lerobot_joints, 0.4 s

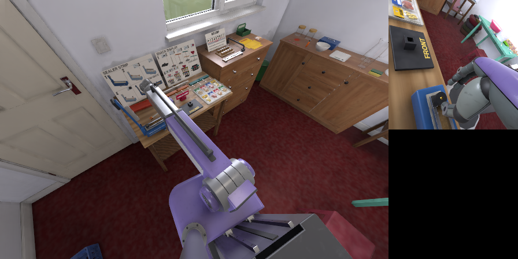R joints -10 86 208 -27 -112 131, 673 25 120, 0 0 -100, -58 -82 0, 34, tips 15 23 122, 23 72 123, 6 72 123, -9 31 78, -18 32 70. Torso joints 664. Base. Camera 20 141 831, 49 -23 -84, -43 -90 0
{"j1.pos": -10.3, "j2.pos": 86.4, "j3.pos": 207.8, "j4.pos": -27.0, "j5.pos": -112.4, "j6.pos": 131.0, "grip.pos": 37, "thumb_x.pos": 14.7, "thumb_y.pos": 22.8, "thumb_z.pos": 122.3, "index_x.pos": 23.3, "index_y.pos": 72.0, "index_z.pos": 123.0, "middle_x.pos": 6.3, "middle_y.pos": 71.9, "middle_z.pos": 123.0, "ring_x.pos": -9.0, "ring_y.pos": 31.4, "ring_z.pos": 78.4, "little_x.pos": -18.3, "little_y.pos": 32.3, "little_z.pos": 70.1, "t1.pos": 664.2, "forward.pos": 0.0, "left.pos": 0.0, "turn_left.pos": 0.0}

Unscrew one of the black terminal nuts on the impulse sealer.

{"j1.pos": -10.3, "j2.pos": 85.1, "j3.pos": 210.6, "j4.pos": -26.8, "j5.pos": -111.3, "j6.pos": 131.6, "grip.pos": 36, "thumb_x.pos": 14.7, "thumb_y.pos": 22.9, "thumb_z.pos": 122.3, "index_x.pos": 23.6, "index_y.pos": 71.5, "index_z.pos": 122.7, "middle_x.pos": 6.2, "middle_y.pos": 71.9, "middle_z.pos": 123.3, "ring_x.pos": -9.1, "ring_y.pos": 31.3, "ring_z.pos": 77.9, "little_x.pos": -18.0, "little_y.pos": 32.6, "little_z.pos": 71.0, "t1.pos": 664.2, "forward.pos": -0.1, "left.pos": -0.1, "turn_left.pos": 0.0}
